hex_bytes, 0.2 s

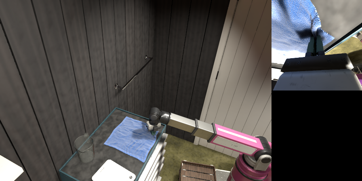R 134 1155 1068, 0 100 0, 95 0 32, 5. Camera 1172, 0 59 81, 100 -1 0

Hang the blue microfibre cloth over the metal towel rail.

8377CA6BB87B82D871FFF
